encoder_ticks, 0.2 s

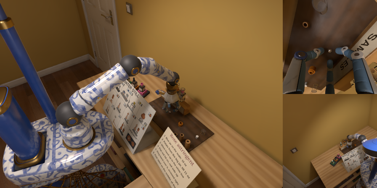R joints -11 60 5 73 -6 47 0, 613 141 46, 0 0 -100, 95 31 0, 36, tips 0 -26 146, 22 13 146, -22 13 146. Torso joints 570. Base. Camera 217 -645 978, 19 71 -68, 96 -29 -4
1917,2727,2104,2881,1978,2588,2046,36,0,-26,146,22,13,146,-22,13,146,570,0,0,2048

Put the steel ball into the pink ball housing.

1917,2740,2103,2877,1977,2578,2047,28,0,-22,146,19,11,146,-19,10,146,570,0,0,2048
